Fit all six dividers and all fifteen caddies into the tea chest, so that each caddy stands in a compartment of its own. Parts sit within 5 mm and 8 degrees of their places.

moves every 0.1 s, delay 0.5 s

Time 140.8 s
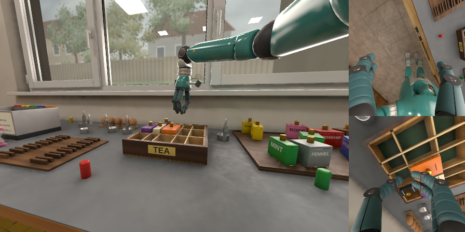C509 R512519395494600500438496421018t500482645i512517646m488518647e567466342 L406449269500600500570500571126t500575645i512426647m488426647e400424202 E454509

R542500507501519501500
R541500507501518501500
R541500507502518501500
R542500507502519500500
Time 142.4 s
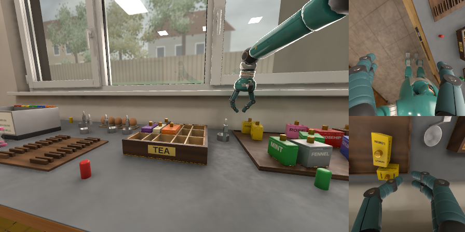C509 R587519407500598519403496522018t500482645i512517646m488518647e595447323 L406449269500600500570500571126t500575645i512426647m488426647e400424202 E454509

hold
hold
hold
hold
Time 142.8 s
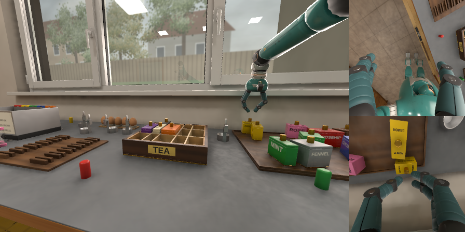C509 R598519409503598520405497531018t500482645i512517646m488518647e595448323 L406449269500600500570500571126t500575645i512426647m488426647e400424202 E454509

hold
R499508501500501500500
R499516501500502500500
R499520501
R500518502500501500500t500503500i500496500m500496500
R500515502t500504500m500495500
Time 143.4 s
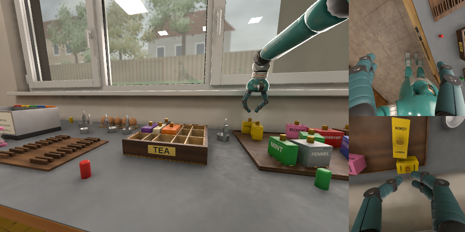C509 R599519409503598519405497531018t500482645i512517646m488518647e595448323 L406449269500600500570501571126t500575645i512426647m488426647e400424202 E454509

R500512502t500504500i500495500m500495500
R501506501t500504500i500495500m500495500
R501502501t500504500i500495500m500495500
Rt500504500i500495500m500499500
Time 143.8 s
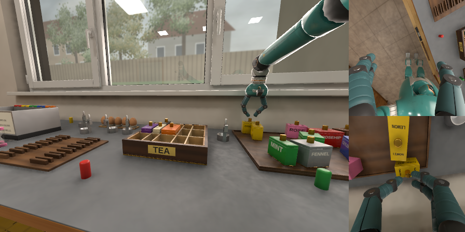C509 R598526409503598519405497532018t500482645i512517646m488517647e594450325 L406449269500600500570501571126t500575645i512426647m488426647e400424202 E454509

Rt500501500i500499500m500498499
Rt500504498i500497498m500495498
Rt500508496i500494497m500492497
Rt500510495i500493496m500491496
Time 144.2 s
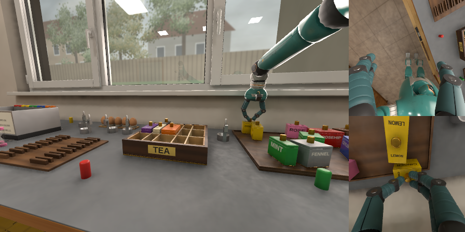C509 R599530410503598519406496533008t500487645i512511647m488512647e594453326 L406449269500600500570501571126t500575645i512426647m488426647e400424202 E454509

Ri500494498
R500498500i500494498m500491497
R500489500t500509496m500491497
R500476500
R500461499i500494498
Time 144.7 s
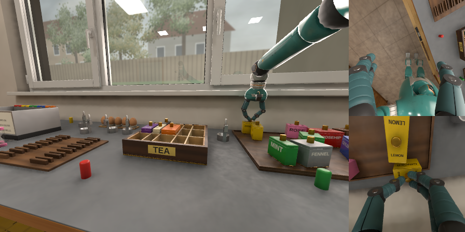C509 R599530410503598519406497533004t500489645i512509646m488511647e594453326 L406449269500600500570501571126t500575645i512426647m488426647e400424202 E454509

R498452499t500503499
R490452498t500504499i500496499m500497499
R480459496500499500500t500498503i500500502m500500502
R470473495499493500500
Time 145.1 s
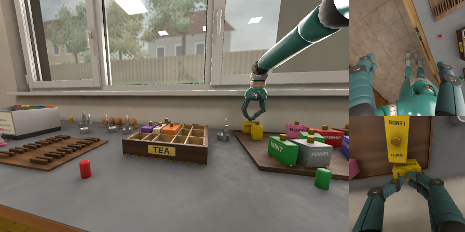C509 R599527410503598519406497533000t500493643i512506645m488507645e594451325 L406449269500600500570501571126t500575645i512426647m488426647e400424202 E454509

R465486495499487499500t500500502e501500499
R466497496500484499500t500502499i500497499m500498499
R478499497500488499500t500506497i500494497m500494497
Rt500509495i500491496m500492496
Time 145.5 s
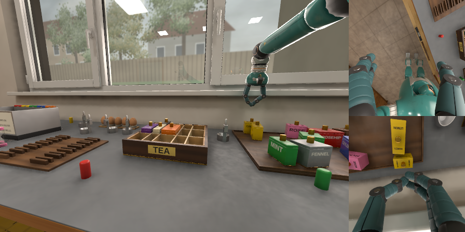C509 R597510410503598520406496533000t500495642i512504645m488504644e595447323 L406449269500600500570501571126t500575645i512426647m488426647e400424202 E454509

R499500500500499500500t500503499i500496499m500497499
Rt500501500i500499500m500499500
hold
R504504500500501500500t500499500i500500499m500501500
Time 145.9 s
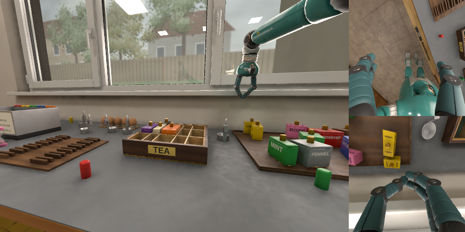C509 R583502408501598519402498517000t500494645i512505647m488505646e595446322 L406449269500600500570501571126t500575645i512426647m488426647e400424202 E454509

R512511500500503500500t500495501i500505500m500505500
R520518501500506501500t500489501i500511500m500511500
R526524501500510501500t500488501i500513501m500512501
R528526501500511501500
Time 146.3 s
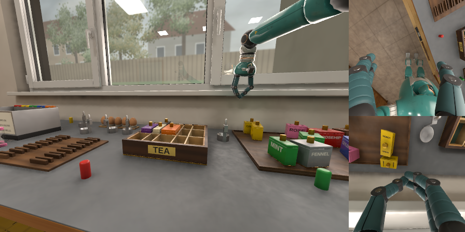C509 R581502407501598519401498513000t500495644i512503646m488504646e595446322 L406449269500600500570501571126t500575645i512426647m488426647e400424202 E454509

R526524501500510501500t500496500i500505500
R521520501500508500500m500502500
R516516501500505500500
R510511500500503500500
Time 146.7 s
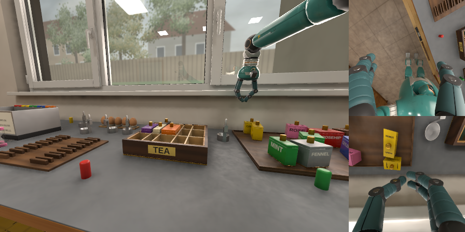C509 R587507407501598519402498519005t500488645i512510646m488510646e595446322 L406449269500600500570500571126t500575645i512426647m488426647e400424202 E454509

R505504500
R501501500
hold
hold
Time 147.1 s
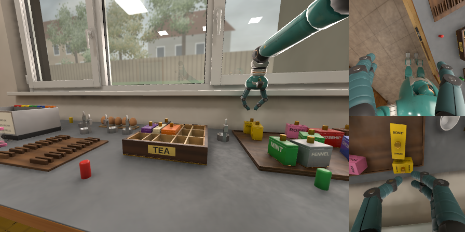C509 R598517408503598519405497533018t500482645i512517646m488517647e596447322 L406449269500600500570500571126t500575645i512426647m488426647e400424202 E454509

hold
hold
hold
R501509500
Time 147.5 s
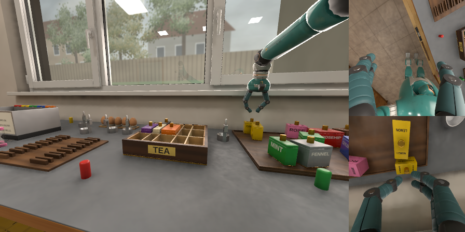C509 R600519408503598519406497534018t500482645i512517646m488517647e595448323 L406449269500600500570500571126t500575645i512426647m488426647e400424202 E454509

R502518501
R502521503
R502519504t500504500i500496500m500496500
R502516502t500505500m500495500
R501513502t500505500i500495500m500495500
R501507501t500505500i500495500m500495500
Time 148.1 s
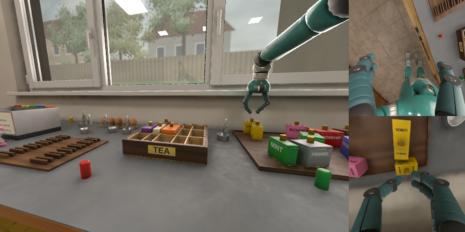C509 R600522408504598519406497534018t500482645i512517646m488517647e595448323 L406449269500600500570500571126t500575645i512426647m488426647e400424202 E454509

Rt500505500i500495500m500499500
R500500500t500501500i500498500m500501500
Rt500503498i500498499m500496498
Rt500506497i500495498m500492497
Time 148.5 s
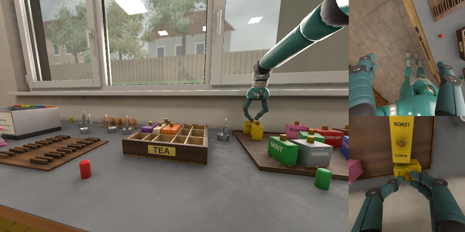C509 R601529409503598519406497534011t500485645i512514646m488514647e594452325 L406449269500600500570501571126t500575645i512426647m488426647e400424202 E454509

Rt500507497
Ri500495498
Rt500507497
R500498500
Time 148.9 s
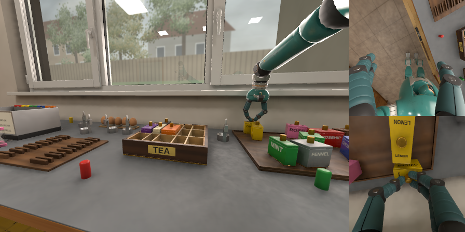C509 R601530409504598519406497534007t500488646i512511647m488513647e594453326 L406449269500600500570501571126t500575645i512426647m488426647e400424202 E454509

R500489500
R500477500
R500464500
R499456499
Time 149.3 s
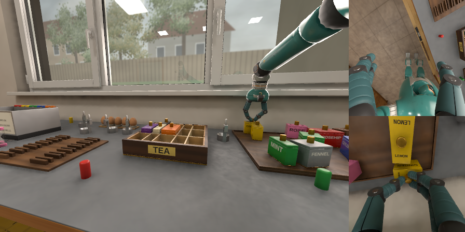C509 R601531409504598519406497534005t500489645i512510646m488511646e594453326 L406449269500600500570501571126t500575645i512426647m488426647e400424202 E454509

R493452498t500508497i500495498m500492497
R485456497500499500500t500509496i500494498m500491497
R473469496500495500500t500510496
R465483495500491499500
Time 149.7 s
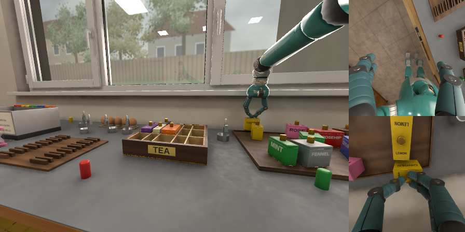C509 R601524409504598519406497534004t500489645i512509646m488511646e594451325 L406449269500600500570501571126t500575645i512426647m488426647e400424202 E454509

R466493495500487499500
R471498496500484499500i500494497
R474500496500482499500
R474500496500481499500
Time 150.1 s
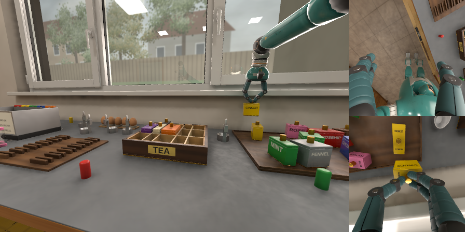C509 R596505408503598519406497533004t500489645i512509646m488511647e595447323 L406449269500600500570501571126t500575645i512426647m488426647e400424202 E454509

R474500497500482499500
R475500497500482499500
R474500496500482499500
R475500496500482499500
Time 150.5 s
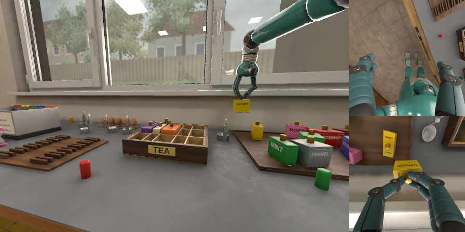C509 R582502407501598519401499513004t500490645i512509646m488511647e595444321 L406449269500600500570501571126t500575645i512426647m488426647e400424202 E454509

R474500497500482499500
R474500497500483499500
R474500496500483499500
R475499496501482499500
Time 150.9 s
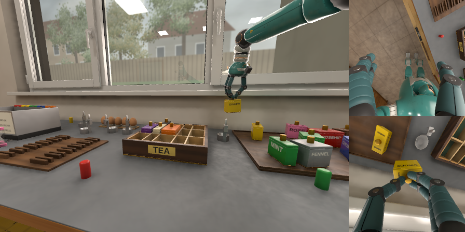C509 R571502405498598519401500486003t500490645i512509646m488511647e595445322 L406449269500600500570501571126t500575645i512426647m488426647e400424202 E454509

R474499497501482500500
R475500497501482499500
R474500496501482499500
R474500496501482499500i500495498m500490496
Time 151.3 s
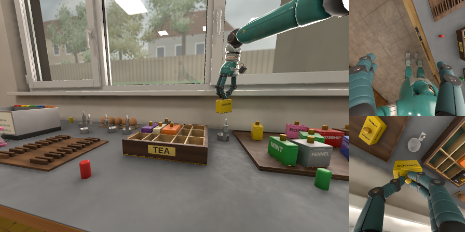C509 R560502404494598518408502461003t500490645i512509646m488511647e593447324 L406449269500600500570501571126t500575645i512426647m488426647e400424202 E454509

R474499496501482499500
R475500496501482499500
R474500497501482500500e490506508
R474500497501482500500e488504509
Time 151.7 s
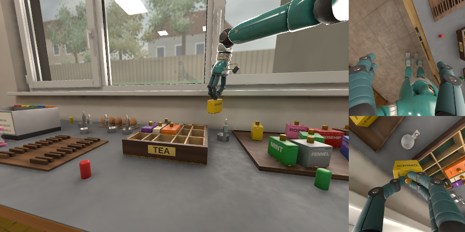C509 R549502402491598517422504438003t500490645i512509646m488511647e591450327 L406449269500600500570501571126t500575645i512426647m488426647e400424202 E454509

R475499497501483499500e488507509
R474500496501483499500e487508509
R472503496501484500500
R470505496501486500500
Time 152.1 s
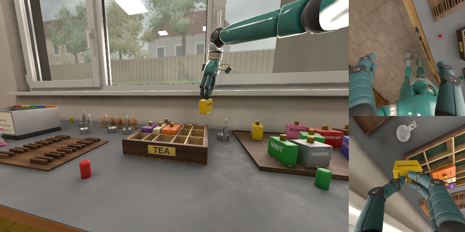C509 R538502401488598516442506419003t500490645i512509646m488511647e588453330 L406449269500600500570501571126t500575645i512426647m488426647e400424202 E454509

R477510497501491500500
R486516498
R495512499
R499505500
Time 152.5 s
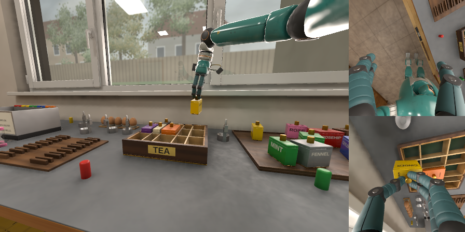C509 R524503399485598513467507406003t500490645i512509646m488511647e581457335 L406449269500600499570501571126t500575645i512426647m488426647e400424202 E454509

hold
hold
hold
hold
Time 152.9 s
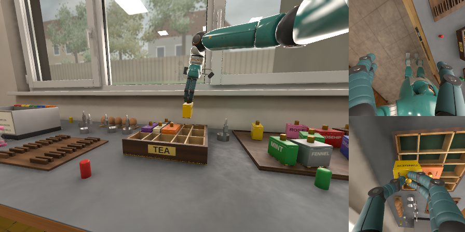C509 R518507398484598512475508404003t500490645i512509646m488511647e578459337 L406448269500600500570501571126t500575645i512426647m488426647e400424202 E454509

hold
R500506500499498498500
R499512500498497497500
R498515501497498497500
R499515501498498497500
R500514500
R500513500
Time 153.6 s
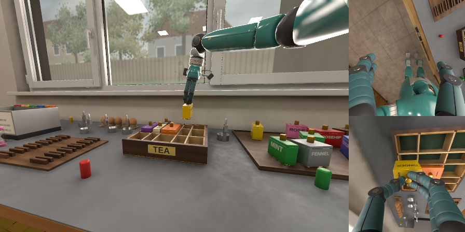C509 R518508398484598512475508404003t500490645i512509646m488511647e578460337 L406448269500600500570501571126t500575645i512426647m488426647e400424202 E454509

R500511500
R500510500
R500507499499500501500
R500505499497500501500
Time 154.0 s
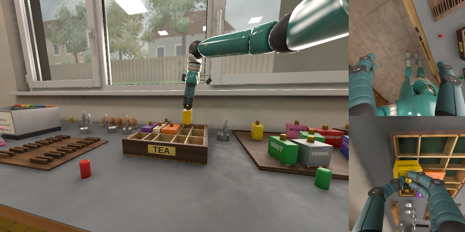C509 R517514399488599509479506402003t500490645i512509646m488511647e575462339 L406448269500600500570501571126t500575645i512426647m488426647e400424202 E454509

R500505502495500501500
R501509505493500502500
R501514506494500502500
R501518504496500501500
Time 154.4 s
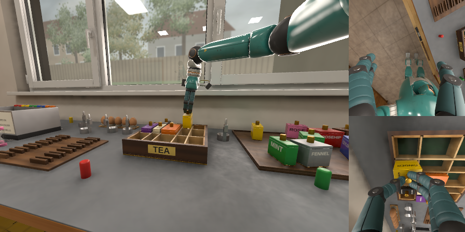C509 R517519398488599509479506402003t500490645i512509646m488511647e576464339 L406448269500600500570501571126t500575645i512426647m488426647e400424202 E454509

R501518502
R501516501499500500500t500507497i500496499m500492497
R500509500t500502499i500499500m500497499
Rt500499500i500501500m500501500
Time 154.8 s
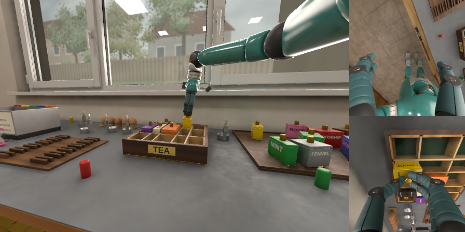C509 R518524400485599500479497402003t500490645i512509646m488511647e572467341 L406448269500600500570501571126t500575645i512426647m488426647e400424202 E454509

Rt500498500i500502500m500502500
Rt500497500i500504500m500503500
Rt500496500i500505500m500504500
Rt500496500i500506500m500504500
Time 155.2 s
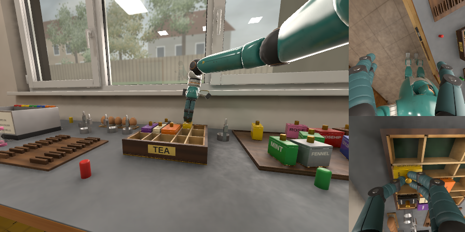C509 R518530400485599497479494402004t500489645i512509646m488511647e571470341 L406448269500600500570501571126t500575645i512426647m488426647e400424202 E454509

Rt500497500i500504500
Rt500498500
hold
hold
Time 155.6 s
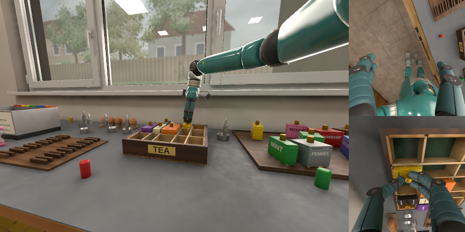C509 R518530400485599497479494402010t500486645i512512646m488514647e571470341 L406448269500600500570501571126t500575645i512426647m488426647e400424202 E454509

hold
R500490500
R502479500
R511474499
R523477497500501500500
R538484496500502499500
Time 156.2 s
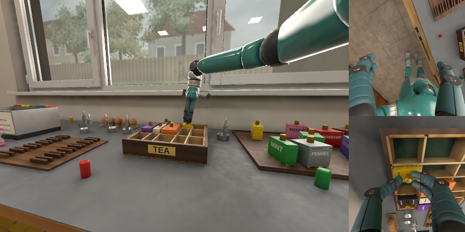C509 R518530400485599498479494402017t500482645i512517646m488517647e571470341 L406448269500600500570501571126t500575645i512426647m488426647e400424202 E454509

R548493495500504498500
R552498494499505497500
R553499494499505497500
R552500495499505497500
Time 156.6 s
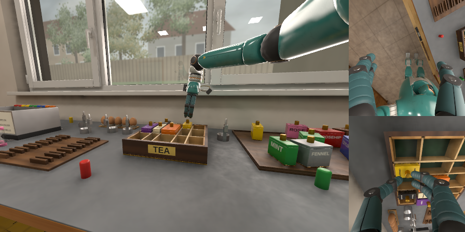C509 R520523400485599498479494402018t500482645i512517646m488517647e572467341 L406448269500600500570501571126t500575645i512426647m488426647e400424202 E454509

R553500495499506496500
R553500495499506496500
R553500495499506496500
R553500495499506497500
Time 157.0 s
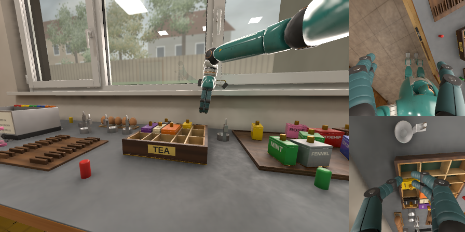C509 R539518398487599498474495404018t500482645i512517646m488517647e584460334 L406448269500600500570500571126t500575645i512426647m488426647e400424202 E454509

R551500495500505497500
R550500495500505497500
R545500495499504497500
R537500497499503498500
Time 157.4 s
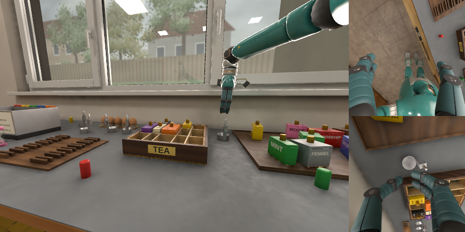C509 R561518395492600498466495406018t500482645i512517646m488517647e592451327 L406448269500600500570500571126t500575645i512426647m488426647e400424202 E454509

R526500498
R514500499
hold
R500501500
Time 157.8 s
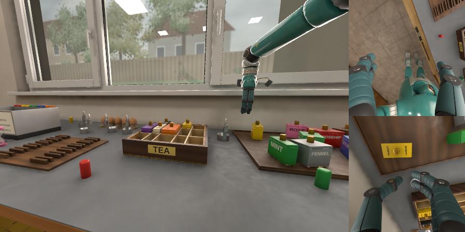C509 R584518393497600498458496409018t500482645i512517646m488517647e595445322 L406448269500600500570500571126t500575645i512426647m488426647e400424202 E454509

hold
hold
hold
hold
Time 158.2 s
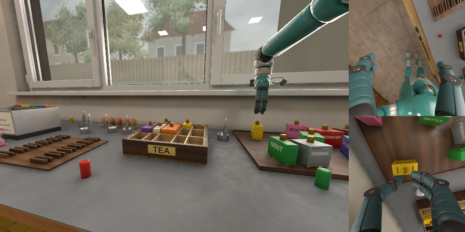C509 R596518392498600497455496411018t500482645i512517646m488517647e596443320 L406448269500600500570500571126t500575645i512426647m488426647e400424202 E454509

R500509501
R501518503
R501522503
R501521503t500504500i500497500m500495499
R501517501t500505500i500496500m500494499
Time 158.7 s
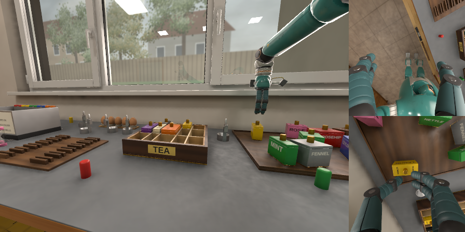C509 R596518392498600497455496411018t500482645i512517646m488517647e596444320 L406448269500600500570501571126t500575645i512426647m488426647e400424202 E454509

R501513500i500496500
R500507500t500505500i500496500m500495500
Rt500505500i500496500m500496500
Rt500499500i500496500m500501500
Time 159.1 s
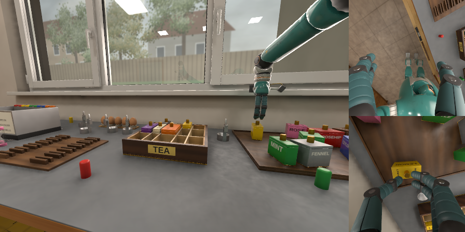C509 R596525393498600497456496411017t500482645i512517646m488517647e595446322 L406448269500600500570501571126t500575645i512426647m488426647e400424202 E454509

Rt500502499i500499499m500498499
Rt500506497i500496498m500495498
Rt500509497i500496498m500493498
Rt500508497m500494498
